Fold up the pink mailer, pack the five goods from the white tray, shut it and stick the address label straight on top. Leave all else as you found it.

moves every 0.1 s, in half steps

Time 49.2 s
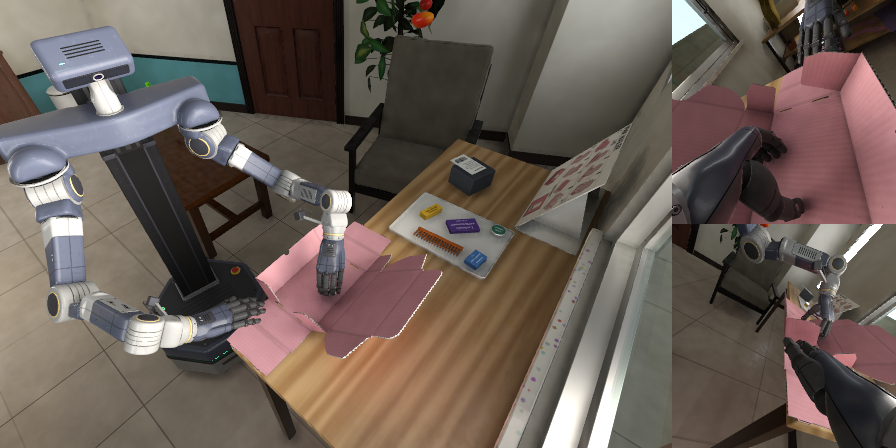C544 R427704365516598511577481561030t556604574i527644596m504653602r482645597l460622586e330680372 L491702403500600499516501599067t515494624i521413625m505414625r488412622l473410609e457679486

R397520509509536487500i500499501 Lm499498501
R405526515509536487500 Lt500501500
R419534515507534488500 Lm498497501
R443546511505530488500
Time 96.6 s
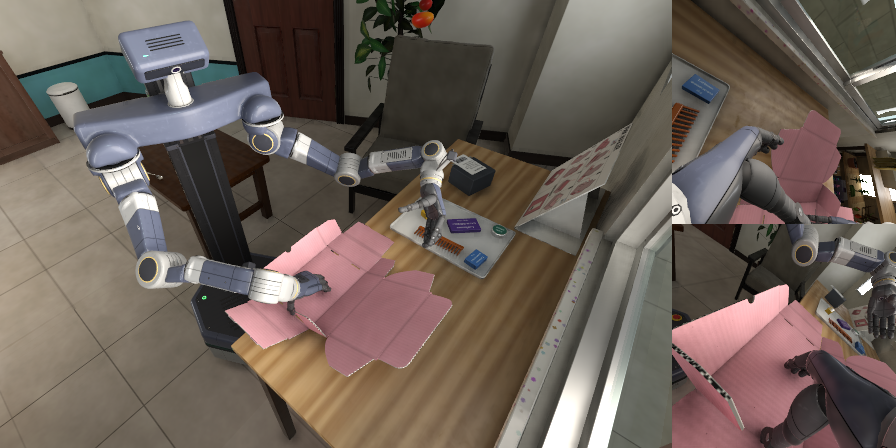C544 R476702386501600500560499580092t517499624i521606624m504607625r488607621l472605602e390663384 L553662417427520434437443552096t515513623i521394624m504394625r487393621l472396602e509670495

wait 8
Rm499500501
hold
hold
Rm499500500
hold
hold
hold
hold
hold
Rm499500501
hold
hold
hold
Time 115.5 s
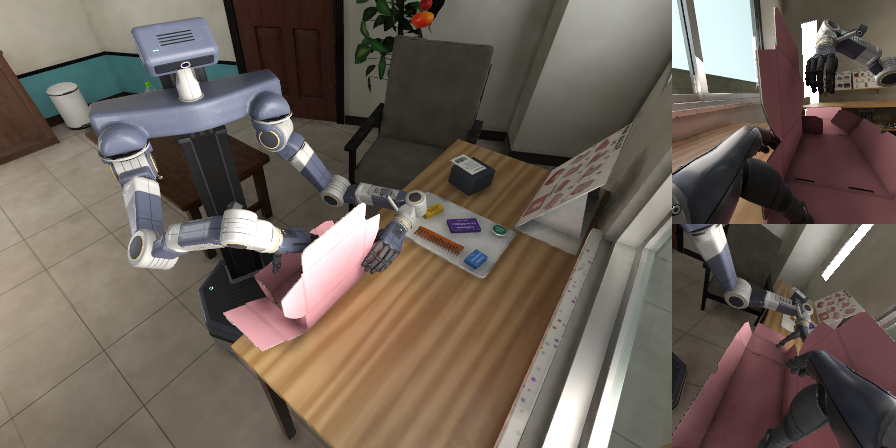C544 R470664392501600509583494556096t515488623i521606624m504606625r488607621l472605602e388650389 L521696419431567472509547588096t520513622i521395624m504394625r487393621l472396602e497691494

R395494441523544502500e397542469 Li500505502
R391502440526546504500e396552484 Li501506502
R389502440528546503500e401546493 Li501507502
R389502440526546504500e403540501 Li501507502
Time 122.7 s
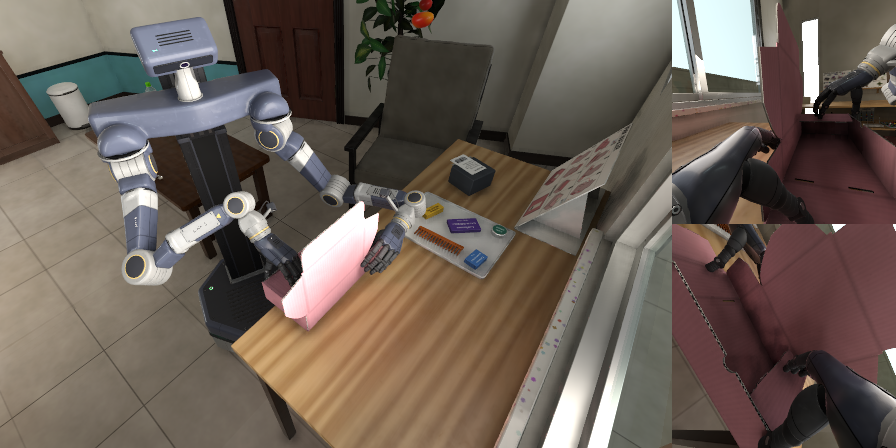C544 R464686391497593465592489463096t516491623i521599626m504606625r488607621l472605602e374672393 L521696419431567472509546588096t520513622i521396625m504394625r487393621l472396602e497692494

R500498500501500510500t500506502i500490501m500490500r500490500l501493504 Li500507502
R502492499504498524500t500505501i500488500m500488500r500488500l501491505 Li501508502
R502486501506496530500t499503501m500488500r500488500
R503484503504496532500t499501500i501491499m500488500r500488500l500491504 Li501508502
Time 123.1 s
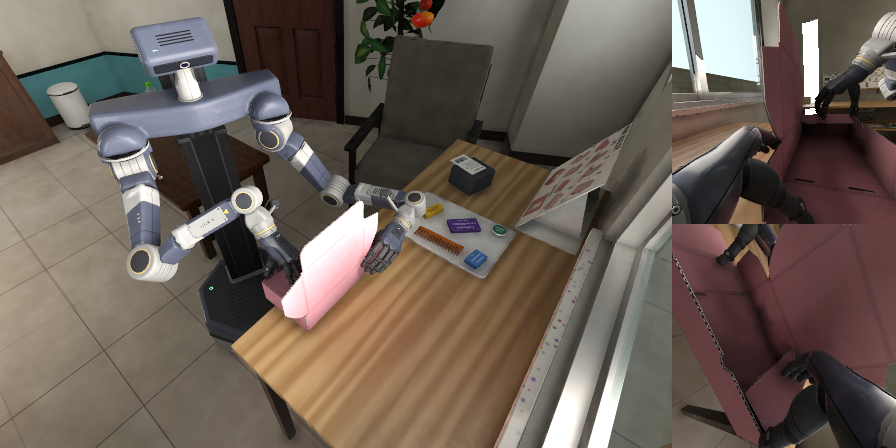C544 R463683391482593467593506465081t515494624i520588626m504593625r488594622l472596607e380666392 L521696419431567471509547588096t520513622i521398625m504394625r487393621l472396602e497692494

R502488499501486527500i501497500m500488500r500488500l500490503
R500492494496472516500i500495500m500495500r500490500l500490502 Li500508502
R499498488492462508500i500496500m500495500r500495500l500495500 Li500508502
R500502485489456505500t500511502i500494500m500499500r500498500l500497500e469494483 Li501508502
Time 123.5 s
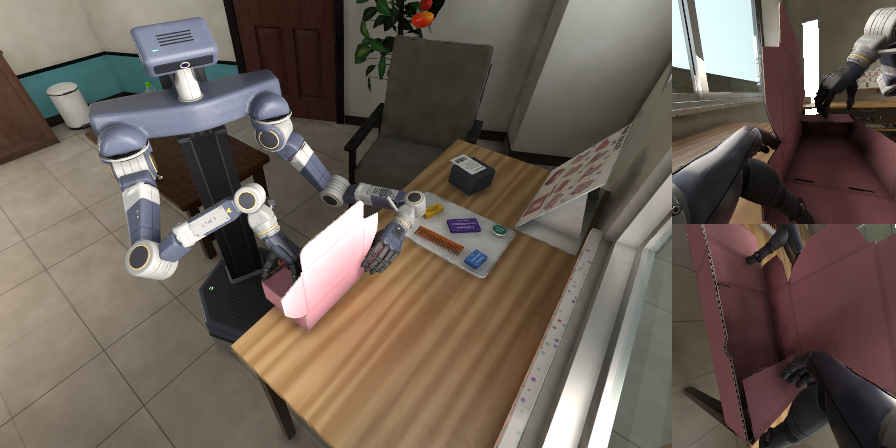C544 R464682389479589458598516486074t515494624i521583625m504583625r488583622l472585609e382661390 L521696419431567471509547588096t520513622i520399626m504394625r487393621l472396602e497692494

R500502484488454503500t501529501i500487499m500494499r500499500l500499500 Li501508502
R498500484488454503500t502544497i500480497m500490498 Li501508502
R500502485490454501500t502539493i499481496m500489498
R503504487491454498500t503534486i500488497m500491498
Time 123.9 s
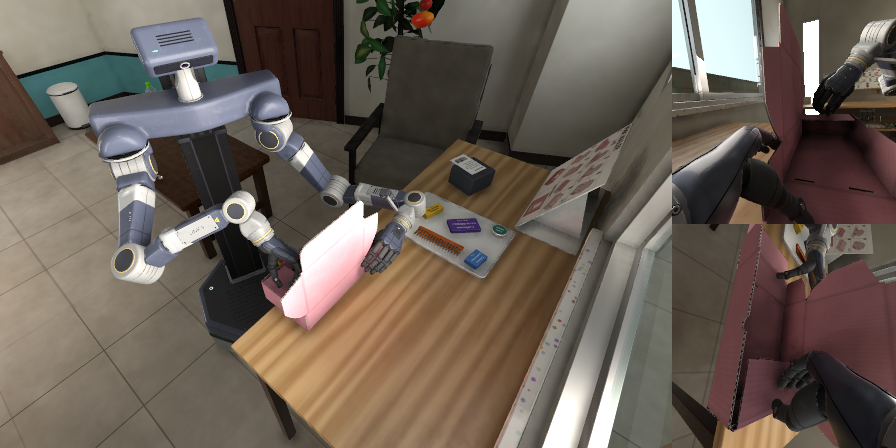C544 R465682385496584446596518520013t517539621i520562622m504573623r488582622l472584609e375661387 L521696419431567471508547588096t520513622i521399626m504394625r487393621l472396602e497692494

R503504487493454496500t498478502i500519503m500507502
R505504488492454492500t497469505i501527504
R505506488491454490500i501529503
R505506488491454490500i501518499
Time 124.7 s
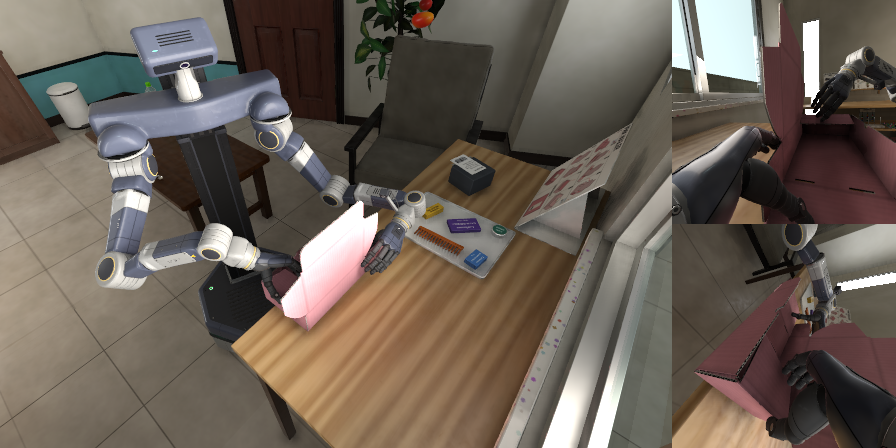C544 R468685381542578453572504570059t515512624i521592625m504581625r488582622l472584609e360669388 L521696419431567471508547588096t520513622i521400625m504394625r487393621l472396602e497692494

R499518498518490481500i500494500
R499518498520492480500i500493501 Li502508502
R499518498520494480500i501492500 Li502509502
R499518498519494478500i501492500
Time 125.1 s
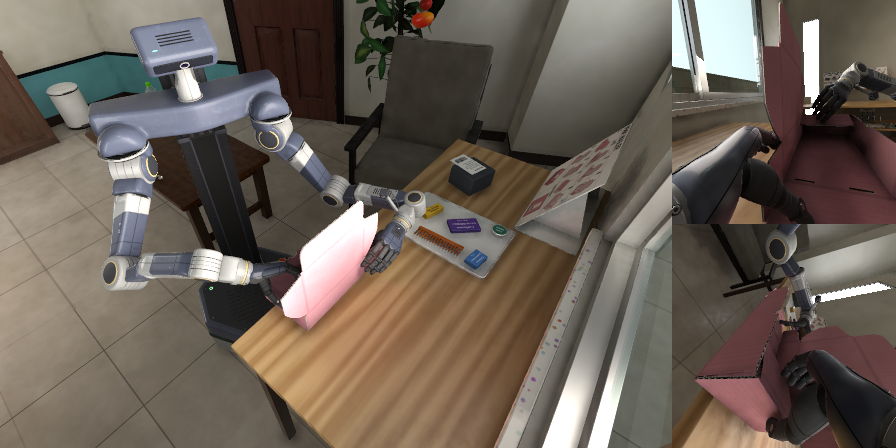C544 R469688381556576467566482573058t514511624i521586625m504581625r488582622l472584609e356679394 L521696419431567471508547588096t520513622i521400625m504394625r487393621l472396602e497692494

R501514498514494484500i501492500
Rt501502500i500493500 Li501509502
R501504502t501503500i500493500
Ri500493500
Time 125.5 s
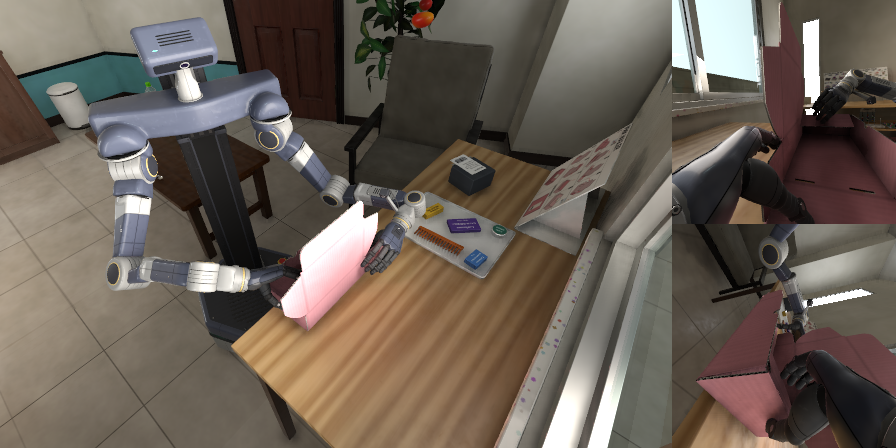C544 R469690381561574472564475573057t514510624i521583625m504581625r488582622l472584609e355683397 L521696419431567471508547588096t520513622i521400626m504394625r487393621l472396602e497692494

Rt501504500
hold
Rt502505501
hold
R501506502499500502500t502505500
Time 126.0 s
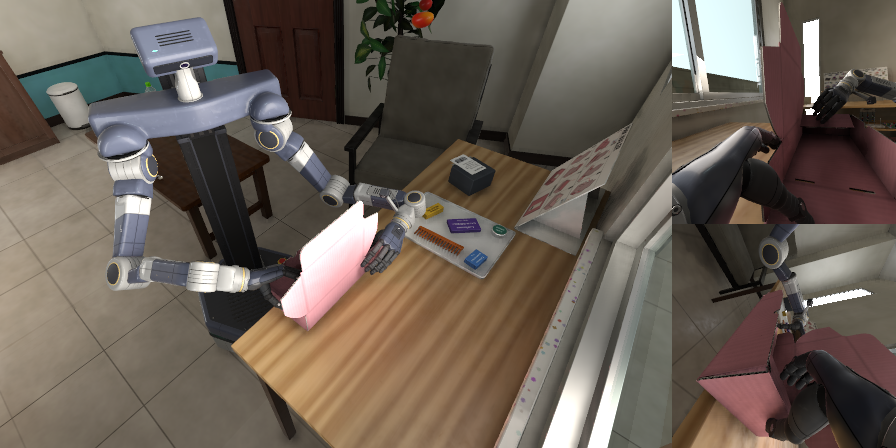C544 R469690381561574472564475573055t514511625i521581626m504581625r488582622l472584609e355683397 L521696419431567471508547588096t520513622i521400626m504394625r487393621l472396602e497692494

R503518505490500511500
R506530507484500517500
R506534509482500517500t502505500
R504530509483500515500i500499500e507484488
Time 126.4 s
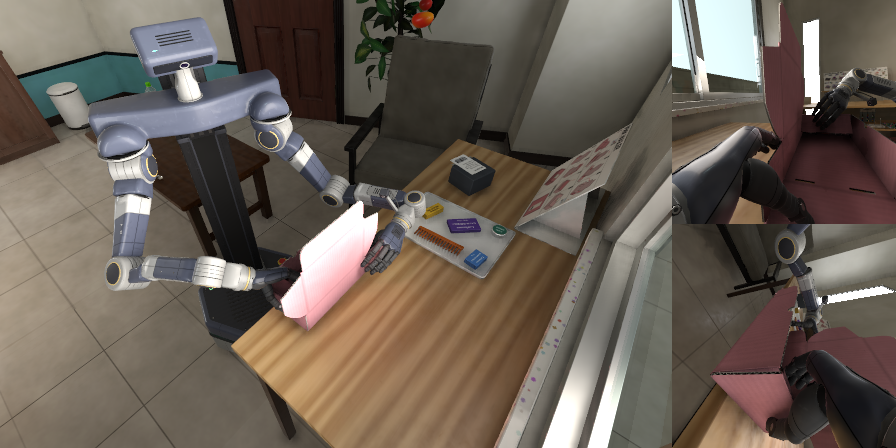C544 R469694381554576464566489574053t514512624i521578625m504581625r488582622l472584609e356681396 L521696419431567471508547588096t520514622i521400626m504394625r487393621l472396602e497692494

R504518509490498509500e504488491
Rt503505500i500501500e504498499
hold
Rt503506500i500502500
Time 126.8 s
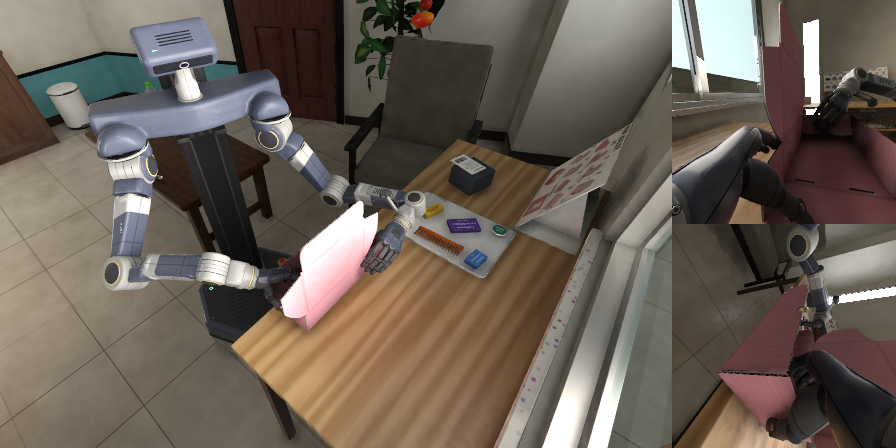C544 R469696381552576461565494575053t514511625i521579625m504581625r488582622l472584609e357679394 L521696419431567471508547588096t520514622i521400626m504394625r487393621l472396602e497692494

hold
Ri500502500
Lt487502498
Rt504506499
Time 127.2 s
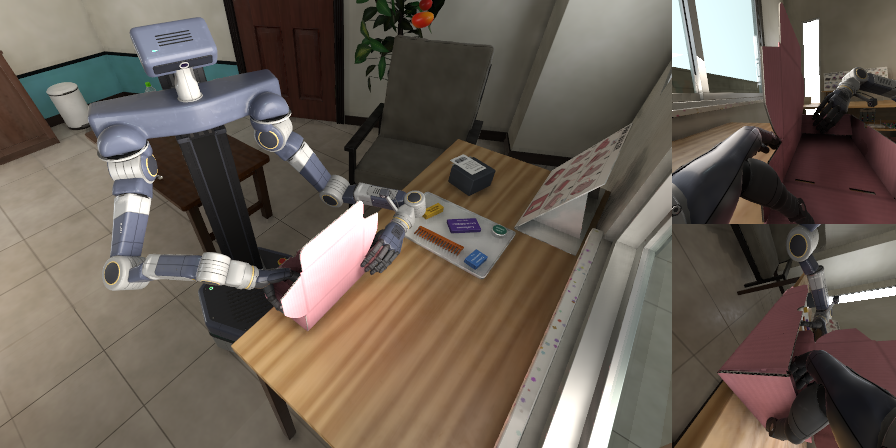C544 R469696381552576461565494575054t514511625i520581625m504581625r488582622l472584609e357679394 L521696419431567471508547588096t520514622i521400626m504394625r487393621l472396602e497692494

hold
Rt504507499i501500500
hold
R502506506t504507500
hold
hold
hold
Rt504507500
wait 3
Ri500499501
Rt504507501
hold
Ri501498500
Rt503506500i501500500m500499500r500499500
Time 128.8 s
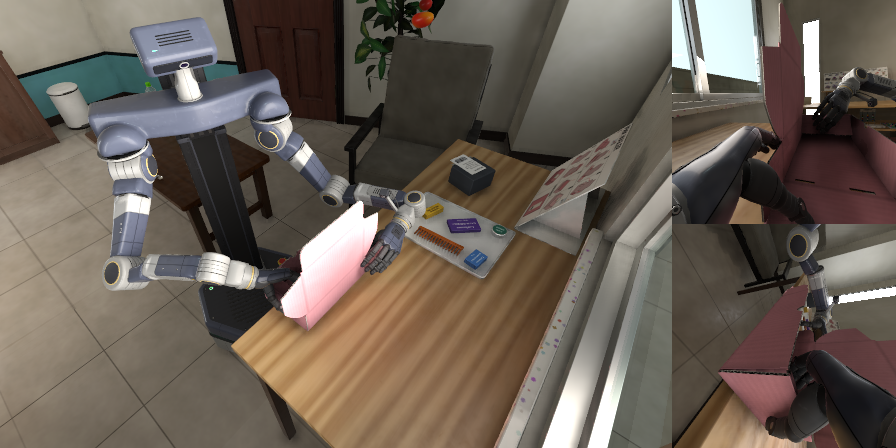C544 R469696381552576461565494575054t515512625i521582626m504581625r488582622l472584609e357679394 L521696419431567471508547588096t520514622i521400626m504394625r487393621l472396602e497692494

R506510507502500508500t501501500m500495500r500495500l500495500
R508512506502500516500i500501500
R510514506503502520500t500499500m500495500r500495500
R511516503506502521500m500495500r500495500l500495500
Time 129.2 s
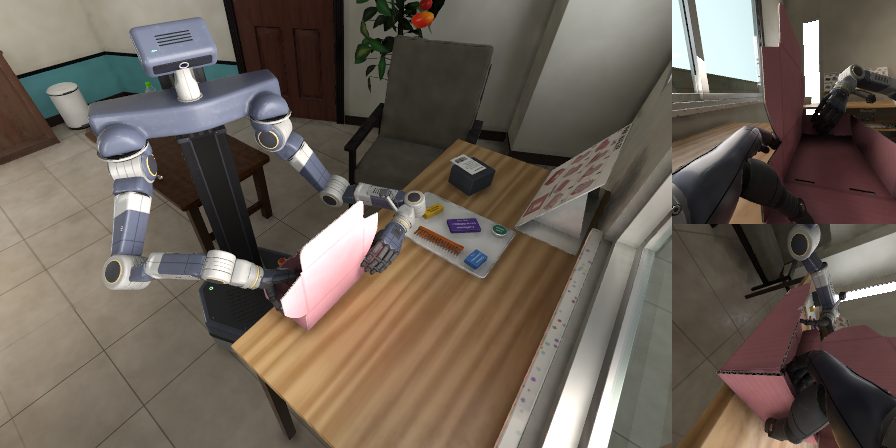C544 R470697381543583463566499575055t515510625i521583626m504576625r488576622l472579609e360676392 L520696419431567471508547588096t520514621i520400626m504394625r487393621l472396602e497692494

R511516501506500521500i500501500m500499500r500498500l500498500
R511516501503500520500t500509499i500498499m500499499
R510514499500502516500t500510499
R506514500499502513500 Li502508502
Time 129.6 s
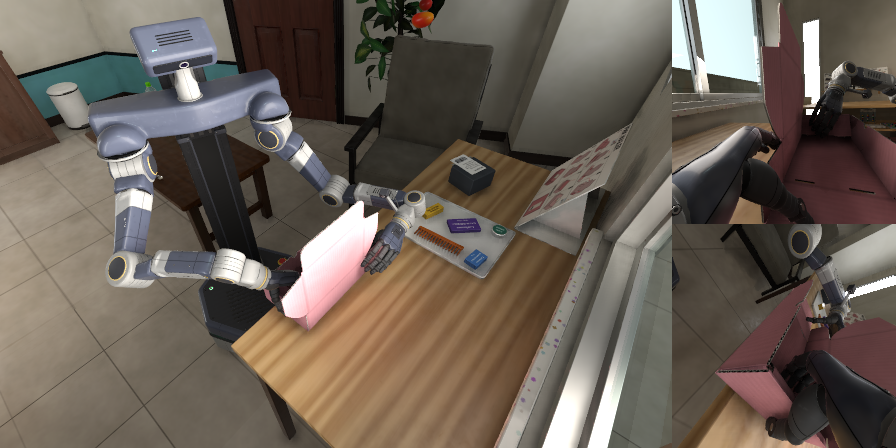C544 R470699381532588466565505575052t515512624i521581625m504576625r488575622l472577609e366670390 L521696419431567471508547588096t520514621i520400626m504394625r487393621l472396602e497692494

R502512501498502509500t500506500m501497500
R502510499496502507500
R501510498496500507500
R501510498498500509500t501504500
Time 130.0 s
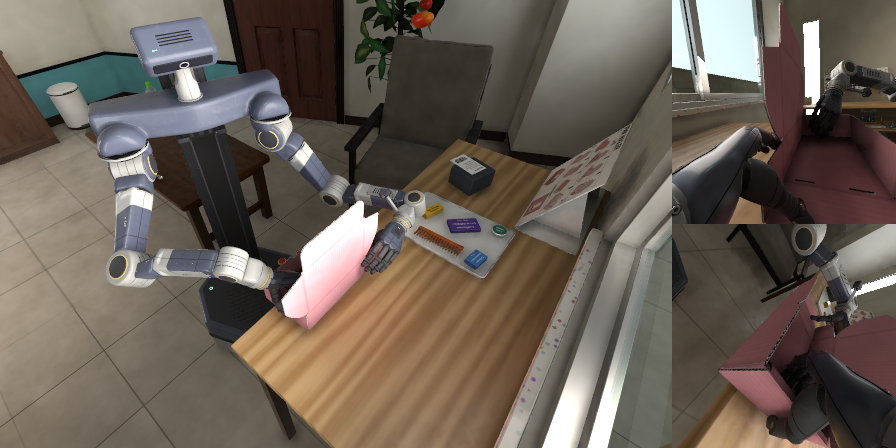C544 R470699380528589464565510575049t515514624i521581625m504576625r488575622l472577609e368668389 L521696419431567471508547588096t520514622i521400626m504394625r487393621l472396602e497692494

R501508498498502509500m500497499
R501508498496502507500 Li503508502
R499508496496500507500
R499506496498500507500t499502500
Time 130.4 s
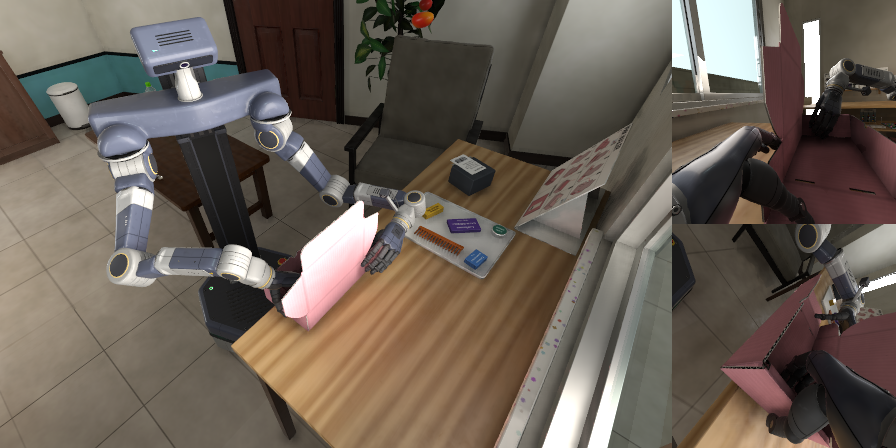C544 R469699380524590463565514575048t516516624i521581625m504575625r488575622l472577609e369666388 L521696419431566471508547588096t521514622i521400626m504394625r487393621l472396602e497692494

R499506496498502507500
R499506496498502507500t499504500i500496500m500494499r500499500l500499500 Lt486502498i502507501
R499506496t500505500m500493499r500496500l500496500
hold
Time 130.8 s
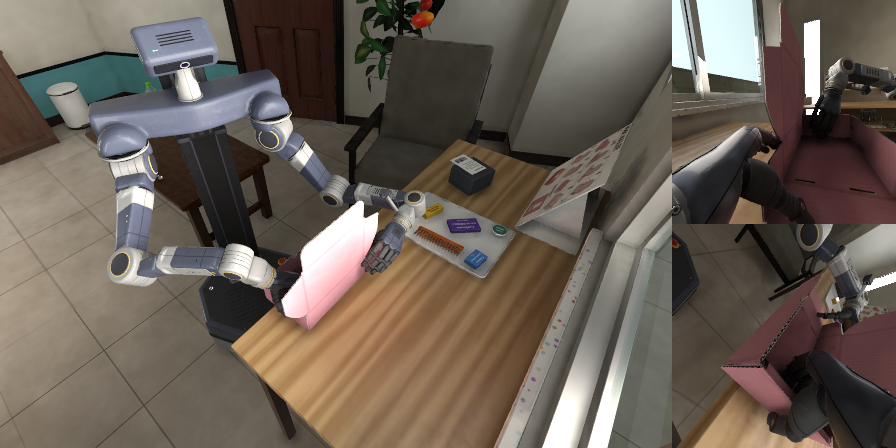C544 R469700379522590462565516575044t516518624i521580625m504574625r488573622l472575609e370665388 L521696419431566471508547588096t521514622i521400626m504394625r487393621l472396602e497692494

hold
R499506496 Li501508502
Li501509502
R497504497500500500500
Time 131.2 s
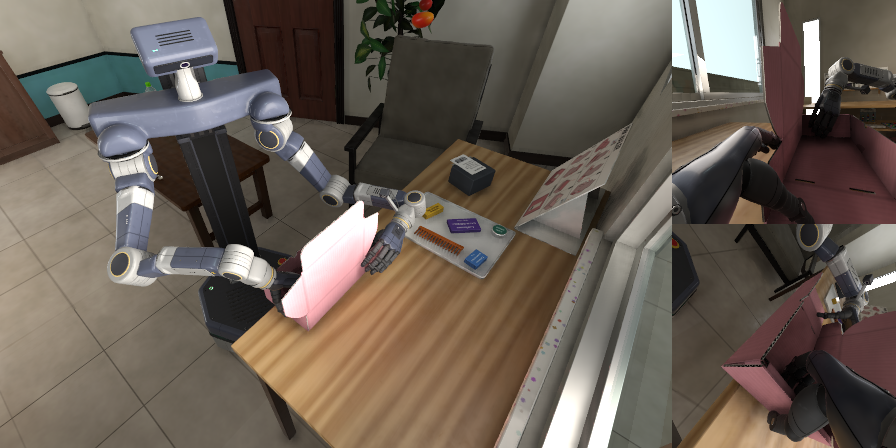C544 R469700379522590463565516575042t516519624i521579625m504573625r488571622l472573609e370665388 L521696419431567471508547588096t521514622i521400626m504394625r487393621l472396602e497692494

R497504495503500497500
R497504495507502494500
R497502495510502491500t499503500i500497500m500493499r500498500l500498500
R496500493512500491500r500497500l500497500 Lt485502498
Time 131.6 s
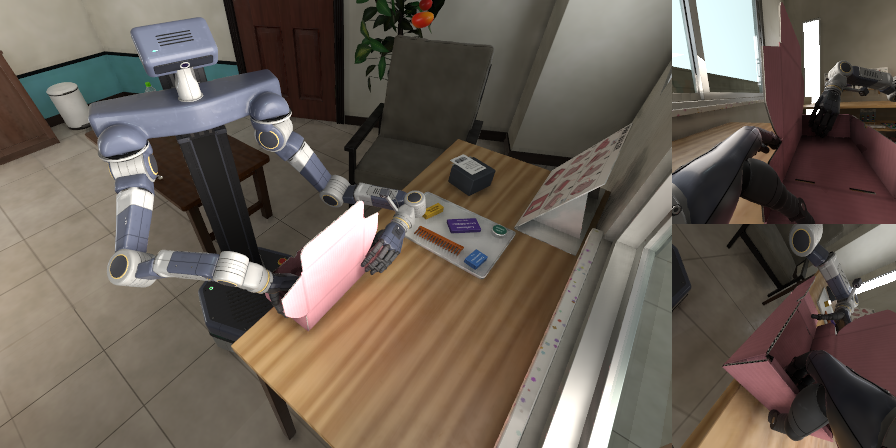C544 R469700379527591469565507575037t515521624i521576625m504571625r488570622l472572609e368668389 L521696419431567471508547588096t521514622i521400626m504394625r487393621l472396602e497692494

R494500493512500491500t500503500i500497500
R495498495510502489500t500505499i500497500m500495500r500497500l500497500
R497496495510502489500i500497500r500497500l500497500 Li501508502
R497496495512500491500t500506499i500497500m500494499
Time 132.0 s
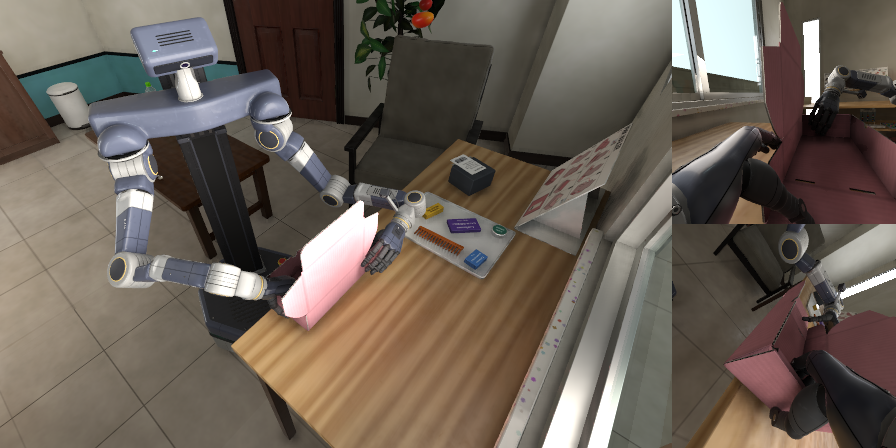C544 R468700378534591476566495575031t515525624i521572625m504569626r488566622l472568609e366671390 L521696419431567471508547588096t521514622i521400626m504394625r487393621l472396602e497692494

R497498497512500491500t500506499i500496500m500493498r500498500l500497500
R495498497510500491500t500507499i500496500m500493498r500497500e488508503 Lt485501498
R498498499508500492500t501508498i500496499m501492498r500496500l501497500
Rt501509498i500496499r500497499
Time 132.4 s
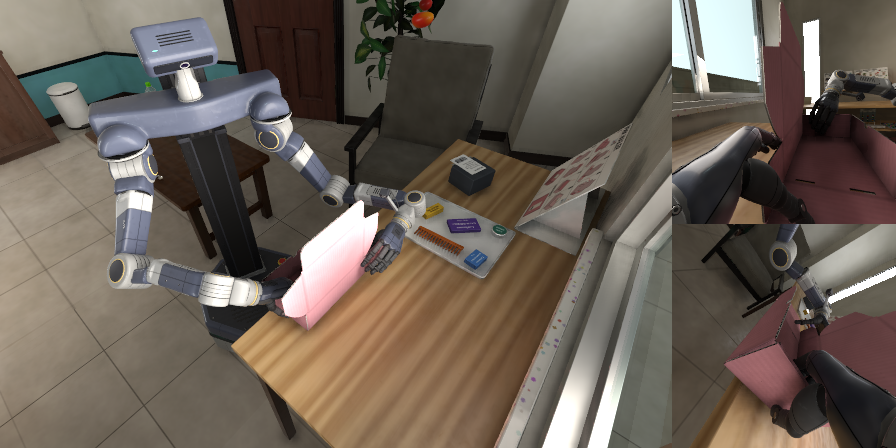C544 R468699378539590483565486575025t515527623i521568625m504566626r488565622l472565609e364673391 L521696419431567471508547588096t520514622i521401626m504394625r487393621l472396602e497692494

Rt501510498i500496499m500492498r500496499l500498500 Li501507501
Rt501511498 Lt486501498
Rt501513497i500496499m500491497l500499500
Rt501515496i500495499l500499500
Rt501516496i499494499m501490497r500496499l500499500 Li501508502
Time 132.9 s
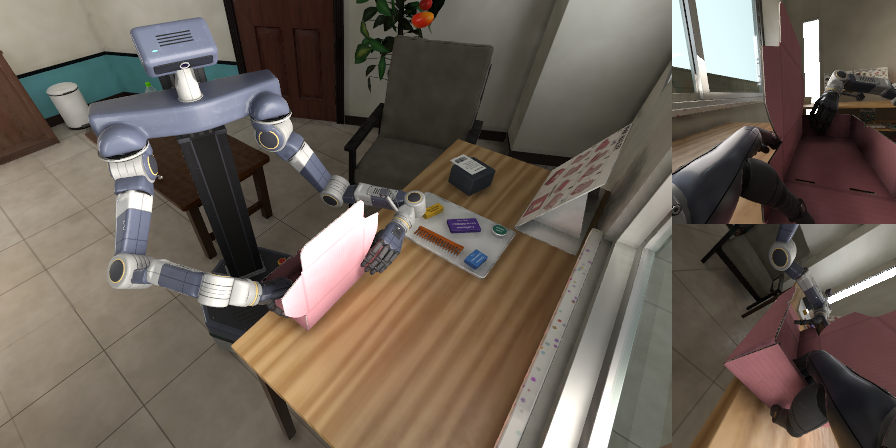C544 R468699378539590483565486575023t515528624i521567624m504565626r488564622l472564609e364673391 L521696419431567471508547588096t521514621i521401626m504394625r487393621l472396602e497692494

Rt501517495l500499500
Rt501518495i500494499m500490497
Rt501520494i500493498m500489496r500496499l500499500
hold
R501500502t501522493i500493498r501496498
Rt502524492i500493498r501495498 Lt487501499
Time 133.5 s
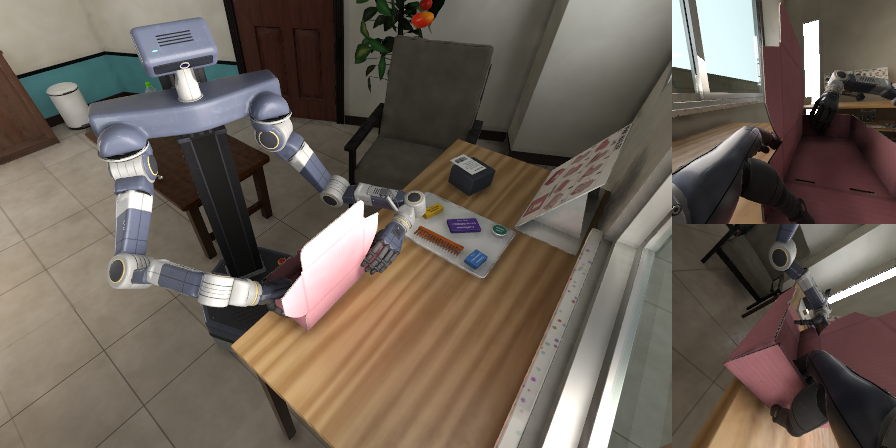C544 R468699378539590483565486575022t515528624i521565624m504564626r487563622l472562609e364673391 L521696419431566471508547588096t521514621i521401626m504394625r487393621l472396602e497692494

hold
Rt502526491i499492498m501488495r500496499
Lt487501498
Rt502527490i499490497
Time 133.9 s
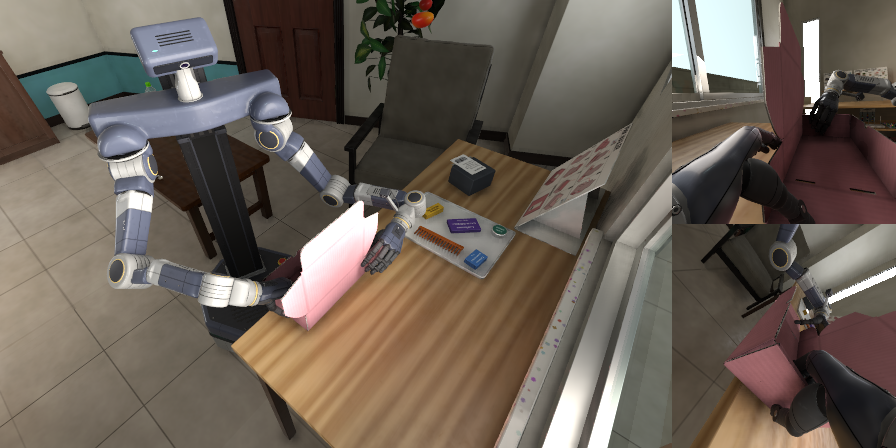C544 R468699378539590483565486575021t515528624i521565624m504564626r488563622l472562609e364673391 L521696419431567471508547588096t521514622i521401626m504394625r487393621l472396602e497692494

Rt502528489i500490497m500487494r500495498 Lt488501498
Rt502529489 Lt490501499
R501498504t502530488i500489496m500486494
Rt503531487 Lt489501499i500507502
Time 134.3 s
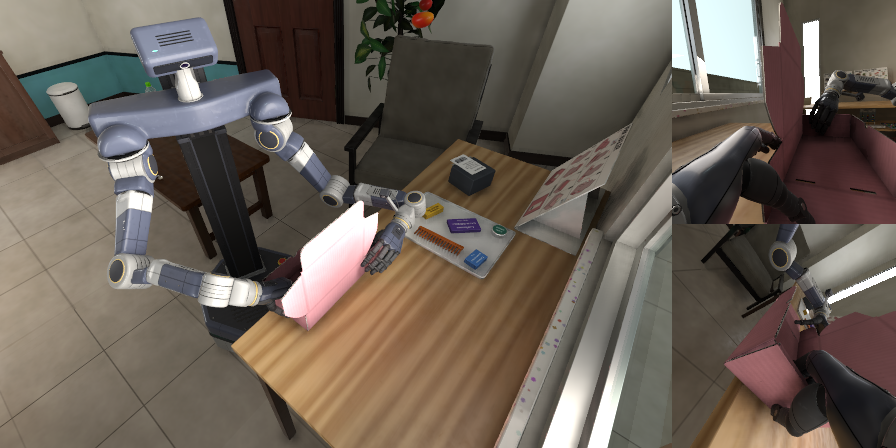C544 R468699378539590483565486575020t515528624i521564624m503563626r487562621l472562609e364673391 L521696419431567471508547588096t522514621i521401626m504394625r487393621l472396602e497692494

Lt488501498i500507501
Rt503533486i499489497
Li501505501
Rt503533485m501487494r501495499 Lt488501499i502502500
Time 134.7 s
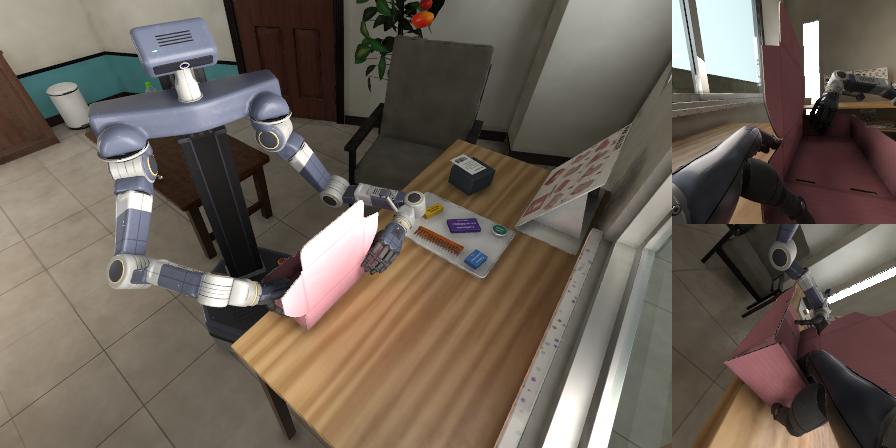C544 R468699377539590483565486575017t515530623i521563624m503562626r487562621l472562609e364673391 L521696419431566471508547588096t521514621i520403627m504394625r487393621l472396602e497692494

Rt503534485i500489496m501486494 Li502500500
Rt504535484i500488496 Li502499499
Li502497499
Ri500490496r501495498 Lt487501499i503496499
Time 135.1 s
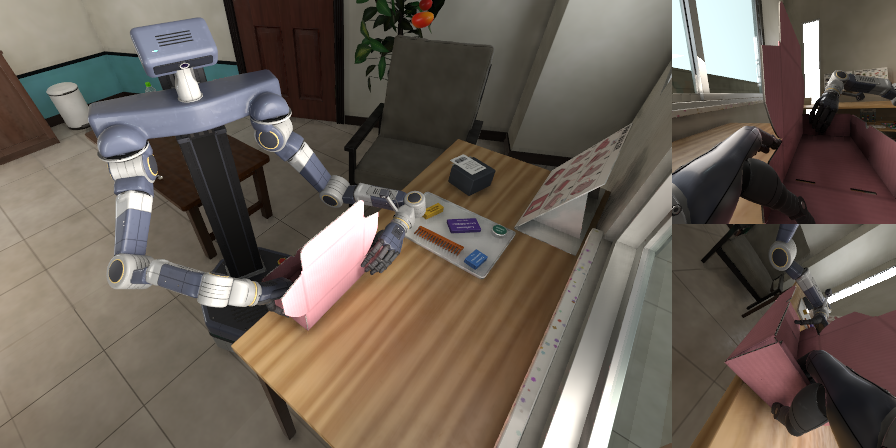C544 R467699377539590483565486575014t515531623i521560623m503560625r488560621l472562609e364673391 L521696419431566471508547588096t521514621i520402626m504394625r487393621l472396602e497692494

Li503495498
Li503494498
Ri500493498r500496499 Li503493498
Rt503533485 Li503492498
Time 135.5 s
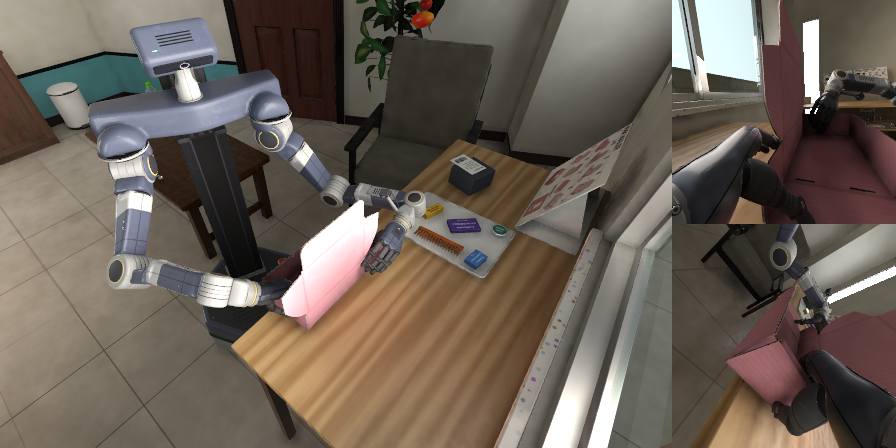C544 R467699377539590483565486575012t516532623i521559623m503559625r488560621l472562609e364673391 L521696419431567471509547588096t521513621i521399626m504394625r487393621l472396602e497692494

Rt502532486m501490495 Lt487501499i503493498
R504500507497500503500t501516495i500497499m501495498r500498499 Lt487501499i501496498
R506500507490500509500t500499500i500500499m499500500r501500500 Li500497499
R506500507487500512500t500498500i500502500m500502500r500502500l500502500
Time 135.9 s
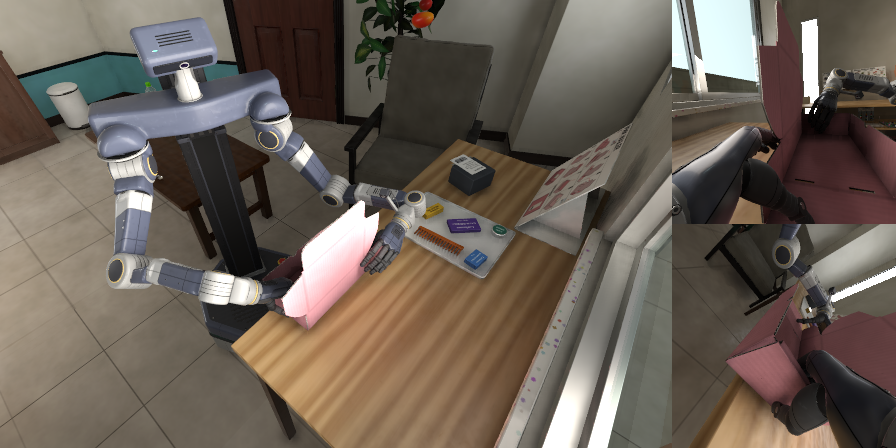C544 R468699377536591479565491575013t516531623i521559623m504559625r488559621l472562609e365672390 L520696419431567472509546588096t520514621i523392623m504394625r487393621l472396602e497692494

R503502505485500514500t500499499r500503500l500503500 Lt487501498
R501502504485500514500m500502500 Lt486501498i500501500
R501502502485500514500i500499500l500501500 Li500502501
R501502502483500513500i500497500 Li499503501
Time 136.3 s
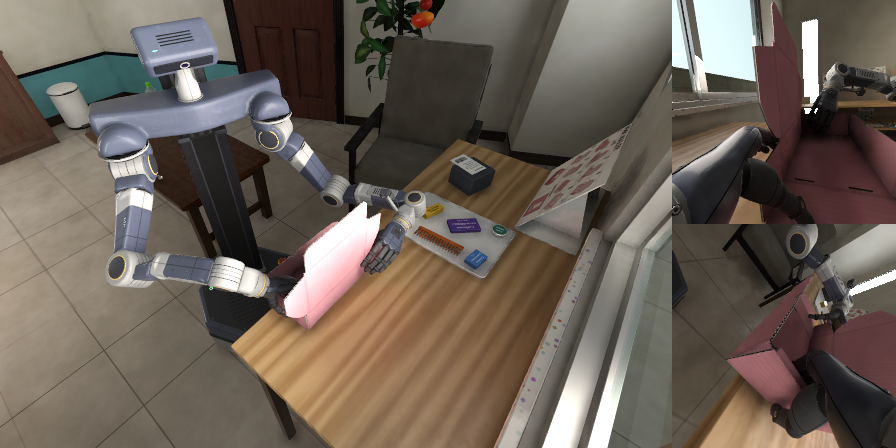C544 R468700377528591470566504575018t516528623i521561623m503561625r488562621l472565609e367668389 L520696419431567472509546588096t520513621i522391623m504394625r487393621l472396602e497692494

R501502502483500513500
R500500500488500509500t499500501i500505502m501500500r500499501l501498500 Li499504501
Rt500505500i500503501m501499500r500497501l501497500
Rt500510498i499500499m501498499 Li500503501
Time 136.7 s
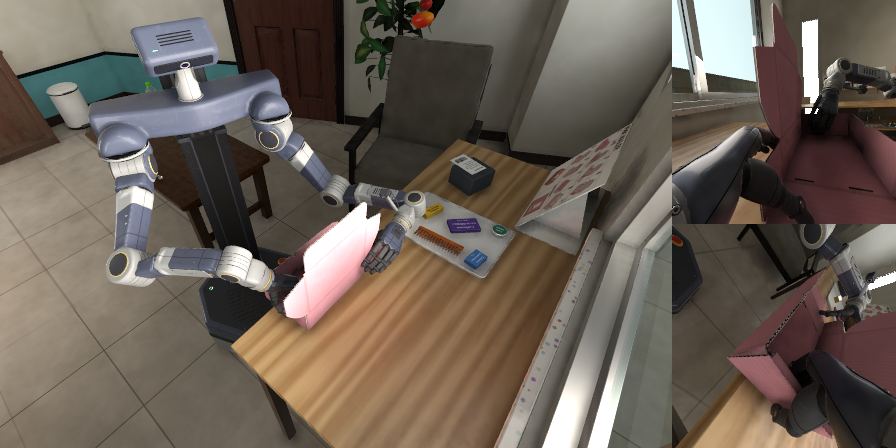C544 R468700377521590461565517574018t516529623i521563625m504561625r488561621l473563609e369665388 L520696419431567472509547588096t520513621i521393623m504394625r487393621l472396602e497692494

Rt500508498i500498499m500497499l500498500 Li501504501
Rt500503500i500499500m500498500r500498500l500498500 Li501505502
Rt500500501i500500501 Li501506502
Rt500499501i500501501m500499500 Lt485501499i500507502
Li500508502
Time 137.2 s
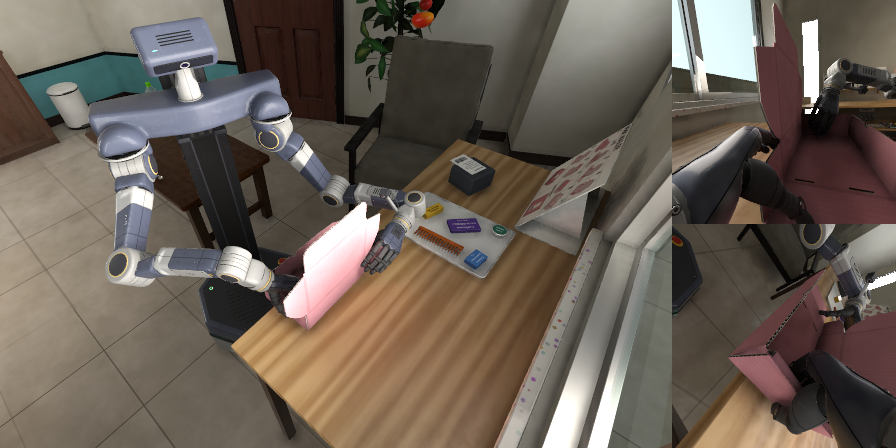C544 R468700377521590461565517574017t515530624i521564625m504561625r488558622l473560609e369665388 L521696419431567471509547588096t520514621i520396624m504394625r487393621l472396602e497692494

Rt500502500i500499500m500497500r500498500l500498500 Li501508502
Rt501513496i500493498m500495498 Li501508502
Rt502525491i499487496m500492497 Li501509502
Rt503527489i499486495m501491496r500496498 Lt485500498i501509502
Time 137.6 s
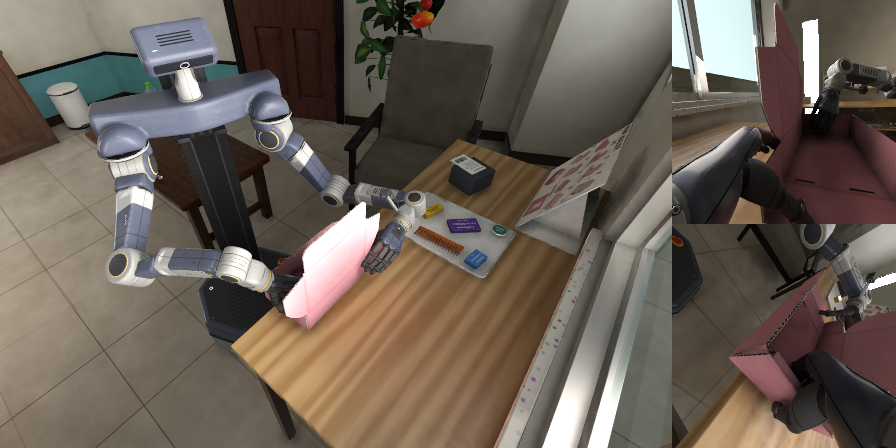C544 R467700377521590461565517574013t516532624i521561625m504560625r488557622l473558609e369665388 L521696419431567472509546588096t520514621i520398625m504394625r487393621l472396602e497692494

Rt503530487i499485495m501490496r500495498 Li501510503
Rt504531485i500485494m501490496r500494498 Li501511503
Rt503530485i500487495m500491496 Li501508502
Lt486500499
Rt503532483i499485494m500489495l500497500 Li501507501
